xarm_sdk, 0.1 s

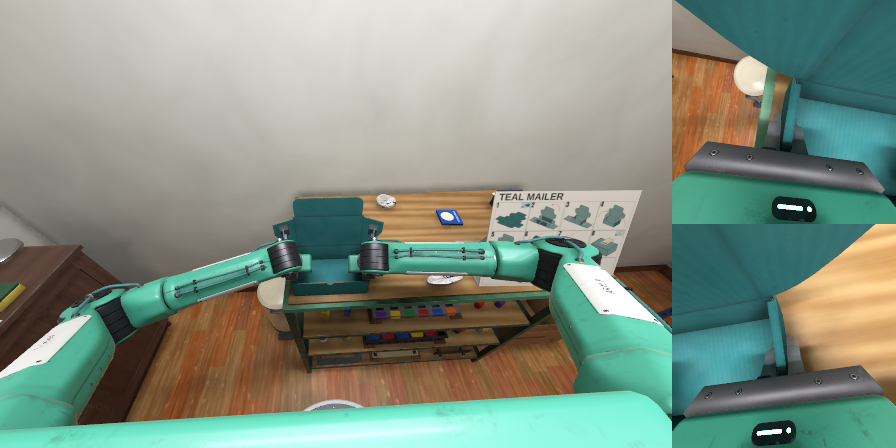R 556 -114 35, 48 -1 -88, 0 -100 1, 9. L 563 105 35, 46 1 -89, 0 -100 -1, 9. Base. Camera 137 -4 661, 71 -3 -71, -5 -100 0
right.set_servo_cartesian([556.5, -114.5, 34.6, 179.5, -28.7, 0.3])
right.set_gripper_position(72)
left.set_servo_cartesian([562.6, 105.4, 34.5, -179.4, -27.7, 0.0])
left.set_gripper_position(73)
base.move(0.0, 0.0, 0.0)

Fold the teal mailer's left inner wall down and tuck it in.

right.set_servo_cartesian([556.0, -112.8, 32.0, 178.8, -29.1, 0.7])
right.set_gripper_position(61)
left.set_servo_cartesian([562.9, 101.9, 37.1, -179.8, -28.1, 0.4])
left.set_gripper_position(65)
base.move(0.0, 0.1, 0.0)
